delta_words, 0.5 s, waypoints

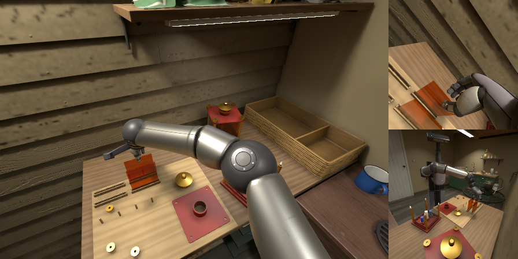R -203 461 436, 1 100 -1, -44 1 90, 17, tips 12 25 104, 18 54 106, 4 54 106, -11 55 103. Base. Camera 595, 0 61 79, 100 0 0

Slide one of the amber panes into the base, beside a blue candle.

R down 15 cw 1 close 17t500508500i500487499m500489499r500489499 B500500500
